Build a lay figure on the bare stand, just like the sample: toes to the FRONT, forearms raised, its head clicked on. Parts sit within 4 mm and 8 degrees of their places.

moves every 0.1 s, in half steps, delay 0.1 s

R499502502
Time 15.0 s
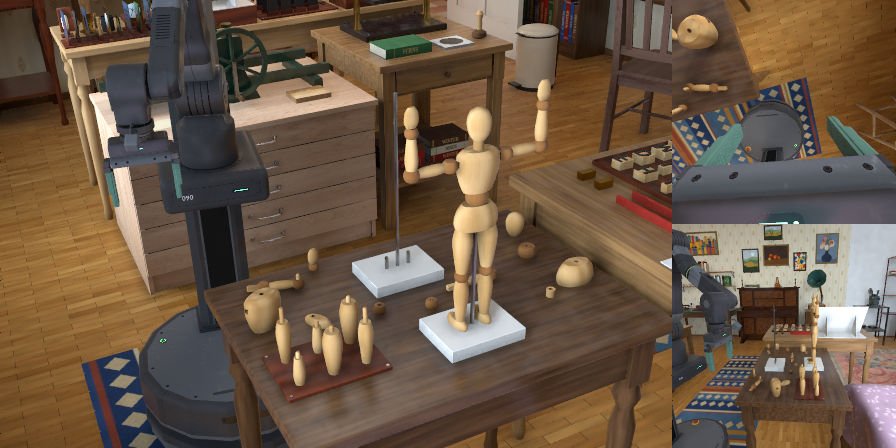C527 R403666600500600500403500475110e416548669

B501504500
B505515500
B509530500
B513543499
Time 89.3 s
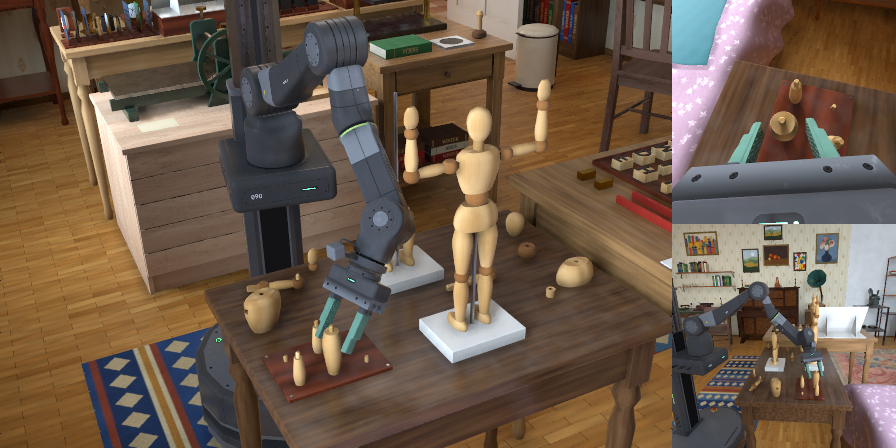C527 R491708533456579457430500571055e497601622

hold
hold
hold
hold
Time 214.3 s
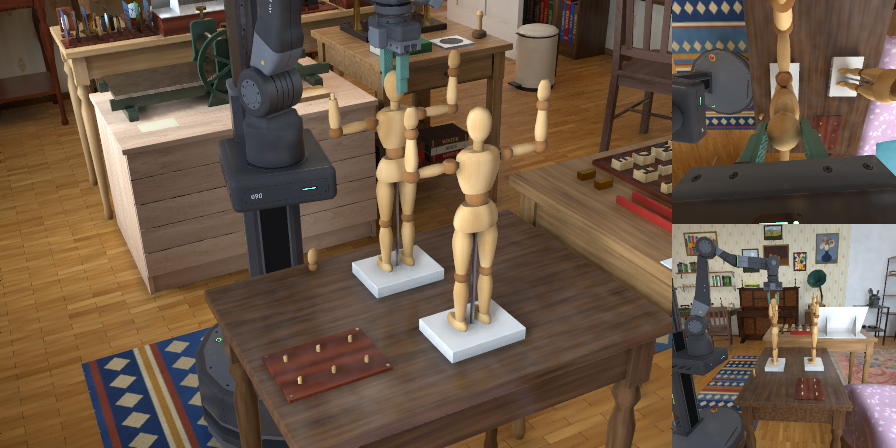C527 R525620616500600501549501413040e474543691

R493452504
R485448508501498498500
R464454519502496494500
R440470529504496493493
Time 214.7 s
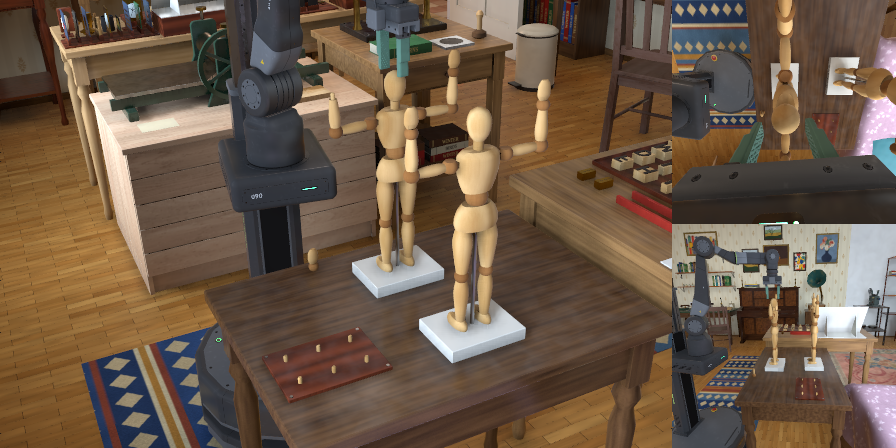C527 R524611617501600501550500413054e472542693

R420502534507494491500
R412534533507494490485
R411562527507494491500
R419580521504494493494
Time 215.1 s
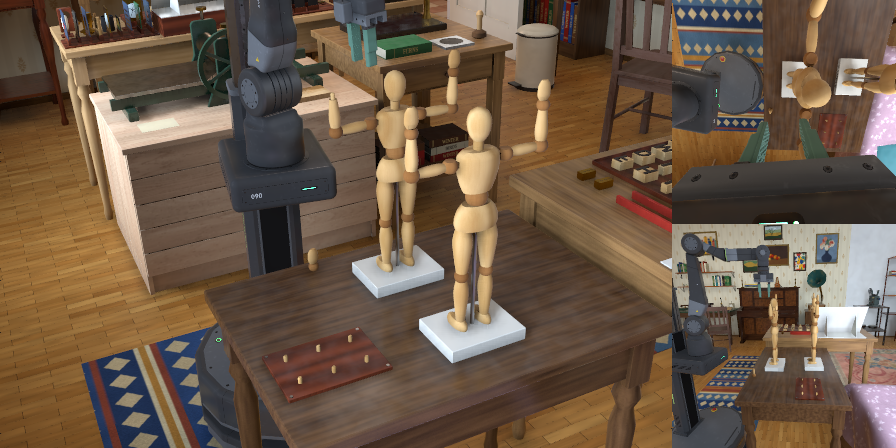C527 R508610623508600505553500415039e461540702

R429596515504496495500
R437604511504496495500
R446610506504496495500
R454614502503498497500
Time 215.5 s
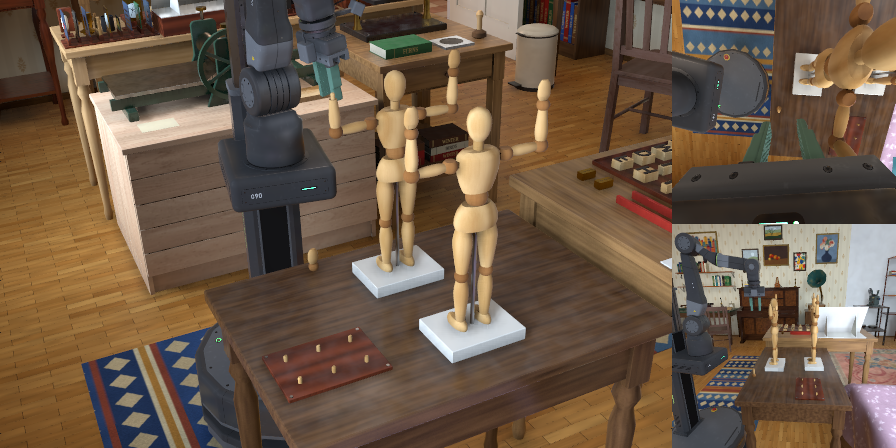C527 R493629627513599509556500417033e458540704

R461616499503498497500
R467618499503496497500
R471620498503496497500
R476620497501498496500
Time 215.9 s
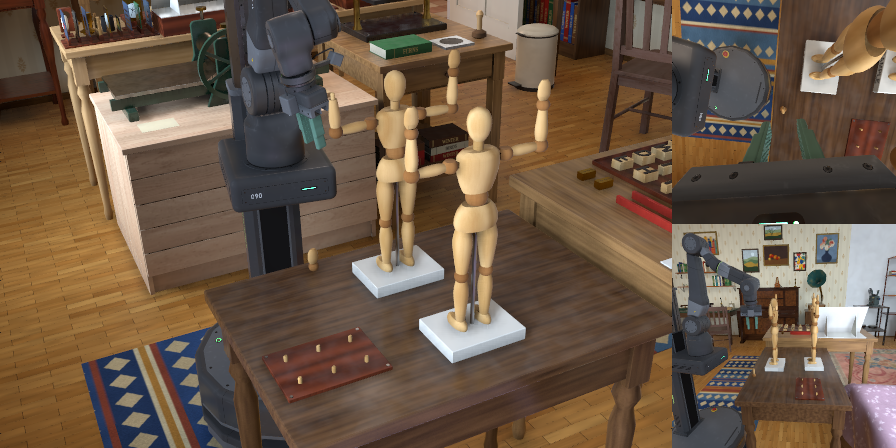C527 R484654627516598512558500419033e462541693

R478618496501498496500
R483618495
R485618494501498498500
R488614497503498497500
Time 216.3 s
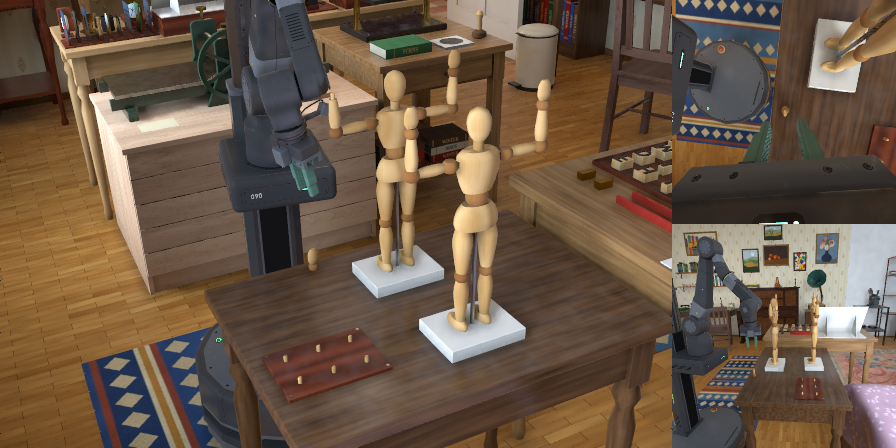C527 R479680626518597514560500420033e468548671

R490604497
R493590496501498498500
R498566499
R499542502
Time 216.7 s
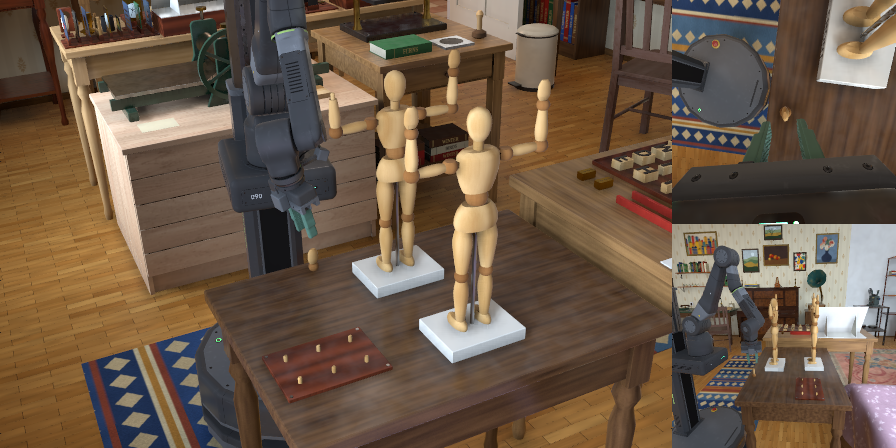C527 R477703625520597516561501421033e472560649

R501520504
hold
R499502502
hold
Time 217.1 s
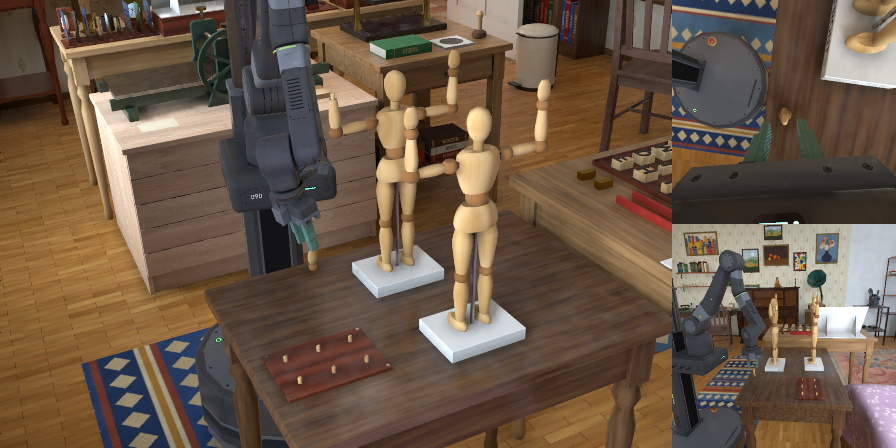C527 R478708625520597516561500421033e473564644

hold
hold
hold
R501502502
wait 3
R503514503
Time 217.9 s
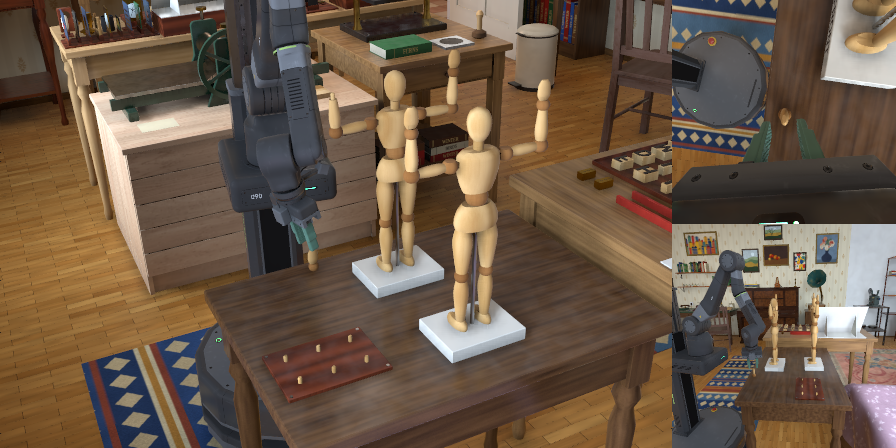C527 R478708625520597516561500421033e473564644

R507528506501502498500
R509538507
R509540507
R506536508
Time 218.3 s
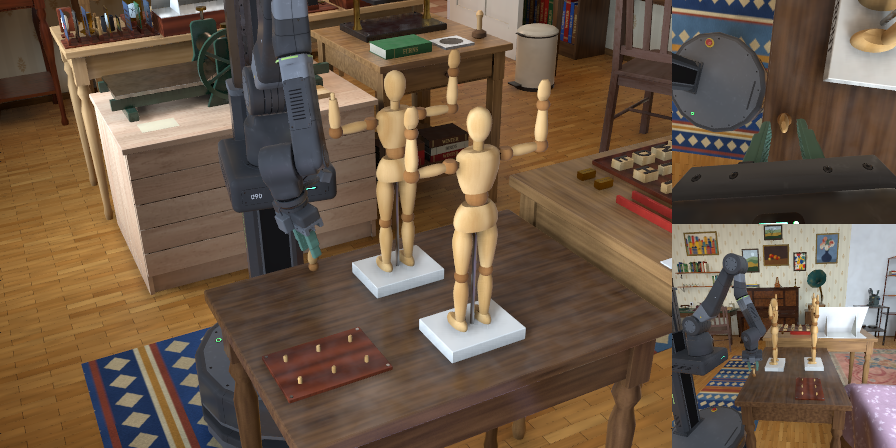C527 R479714626521596516560500420033e475567640

R505528505500500500475
R503516503
R501506502
hold
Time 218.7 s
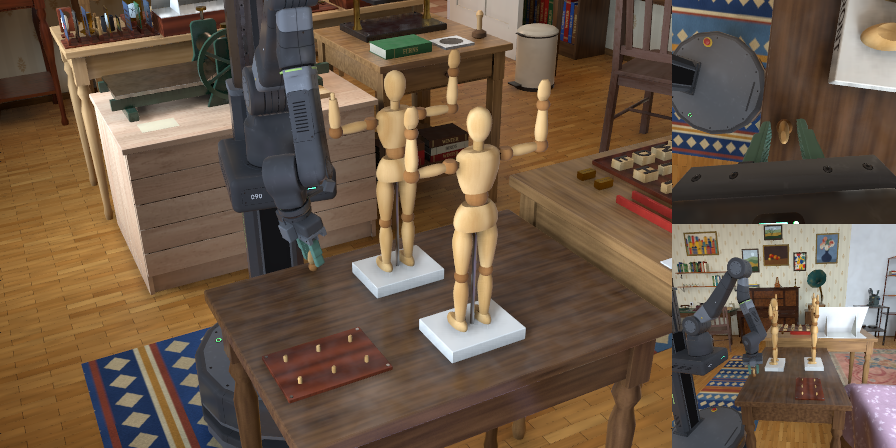C527 R480719627521596516560500420033e477572636

hold
hold
hold
hold
hold
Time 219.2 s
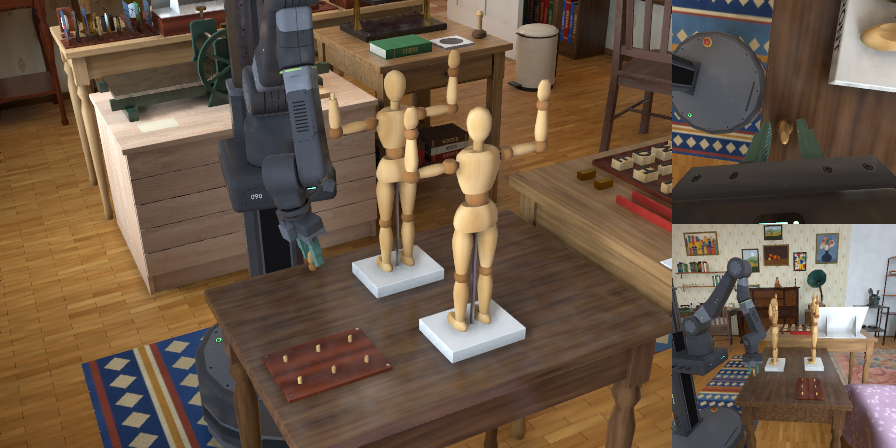C527 R480719627521596516560500420023e477572636

hold
R499498502
R499484502
R499464502
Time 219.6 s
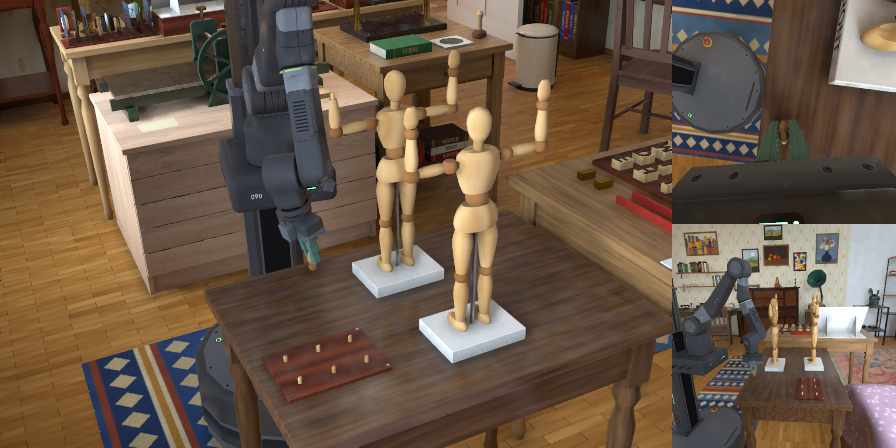C527 R480719627521596516560500420012e477572636

R498440501
R495418503500502500500
R493400502500504500500
R493388502500504500500
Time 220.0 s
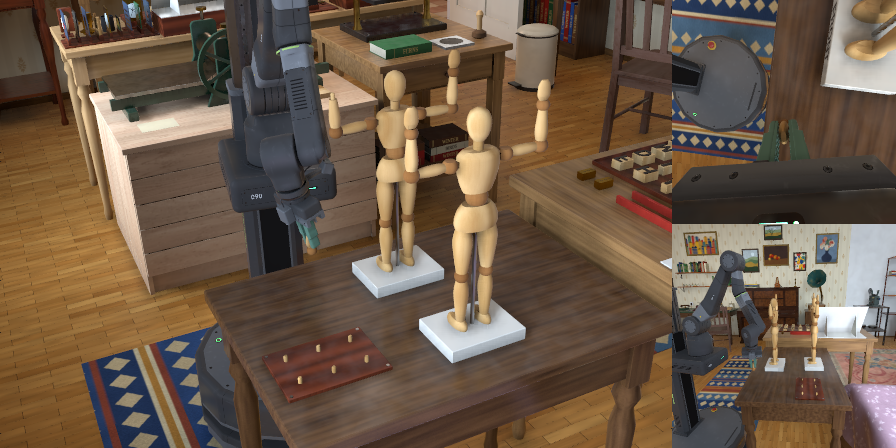C527 R480706627521596516560500420012e474562647

R491382502500504500500
R490380499500504500500
R491378495500506500500
R494376492502506501500
